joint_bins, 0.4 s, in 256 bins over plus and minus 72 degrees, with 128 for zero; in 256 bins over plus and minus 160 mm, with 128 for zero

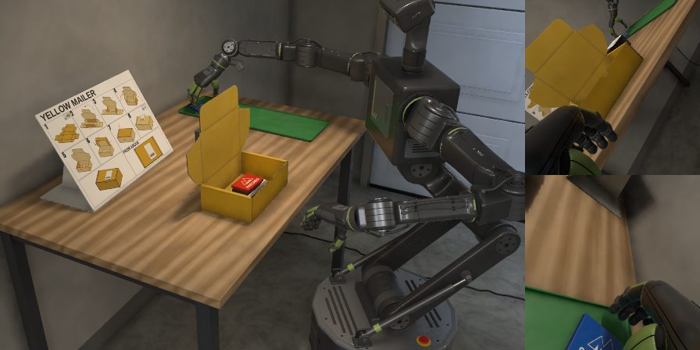R joints 84 59 -82 42 107 -58 -55, 599 -558 851, 9 -17 -98, 88 47 0, 71, tips 15 4 125, 21 90 125, 4 89 125, -13 90 122, -28 92 108. L joints 111 106 -118 109 136 -55 -83, 353 380 847, 29 -24 -93, -39 86 -34, 60, tips 15 -9 125, 21 -84 125, 4 -84 125, -13 -85 122, -27 -87 109. Torso joints 304. Base. Camera 670 1509 1655, -13 -87 -48, -99 14 1

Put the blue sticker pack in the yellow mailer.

122 121 133 111 134 127 114 187 128 128 128 128 128 128 128 128 128 128 128 128 128 128 128 128 128 128 128 128 128 128 160 128 128 128 128 128 128 128 128 128 128 128 128 128 128 128 128 128 128 128
